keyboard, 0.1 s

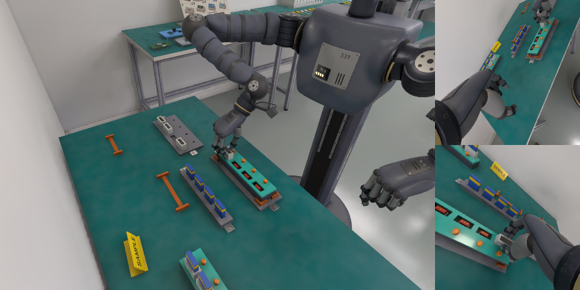R 39 582 667, -2 100 -1, -85 -2 -52, 14, tips 14 32 124, 24 61 125, 6 62 124, -11 43 56, -22 42 50. L 358 463 367, 1 100 0, 100 -1 -2, 27, tips 15 -18 124, 15 -76 125, 7 -43 74, -10 -40 66, -21 -39 59. Base. Camera 646, 1 64 77, 100 -1 0

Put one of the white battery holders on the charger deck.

R> x14
